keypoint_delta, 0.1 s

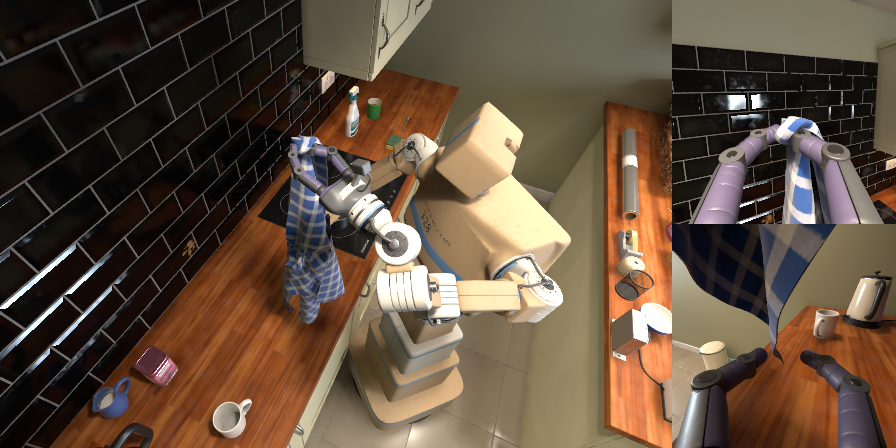R -92 1119 565, -8 14 -99, -100 0 8, 35, tips 0 -26 146, 0 26 146. L -51 410 511, -68 -22 69, 71 0 70, 0, tips 0 6 147, 0 -8 148. Camera 2165, 2 77 64, 100 -3 0

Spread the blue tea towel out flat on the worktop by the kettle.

R496501482507502500498502499t500500500i500500500 L500500500t500471482i500541473
